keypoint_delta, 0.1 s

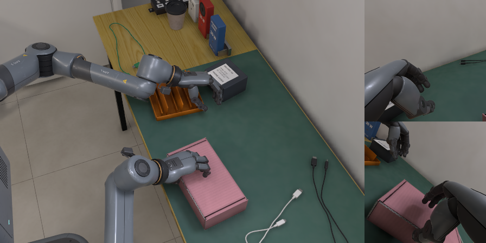R 18 1008 592, 26 95 15, 84 -30 45, 59, tips 17 10 124, 27 85 125, 6 86 124, -16 85 121. L 91 986 828, 43 86 -26, -87 32 -37, 28, tips 17 -24 123, 25 -69 125, 6 -69 125, -15 -69 121. Base. Camera 1861, 0 79 61, 100 0 0

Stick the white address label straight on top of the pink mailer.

R512476482508497505484500514t500504500i500495500m500495500r500495500 L466498517528499533514492532t500499500i500501500m500501500r500501500 B500500500
